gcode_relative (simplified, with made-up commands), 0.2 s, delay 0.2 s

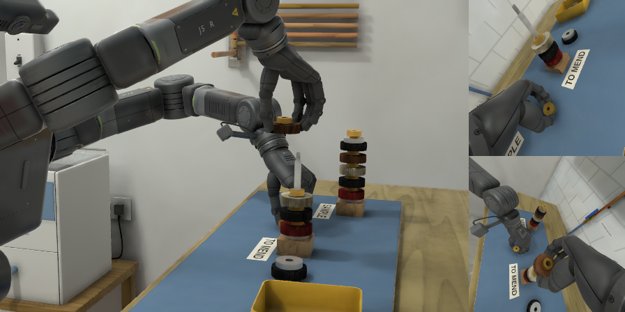R 568 121 1103, -6 4 -100, 59 81 0, 47, tips 15 17 124, 21 79 125, 4 79 125, -12 73 122, -27 75 109. L 555 246 896, 0 0 -100, -81 59 0, 21, tips 14 -28 124, 23 -64 125, 6 -64 125, -10 -43 56, -22 -42 51. Camera 766 -897 1233, -26 95 -18, 96 27 1

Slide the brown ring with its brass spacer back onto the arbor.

T1 G91 G1 X1.7 Y-1.0 Z-4.5 A0.0 B0.0 C0.0 S32.1
T2 G91 G1 X0.0 Y-0.1 Z0.0 A0.0 B0.0 C0.0 S5.5
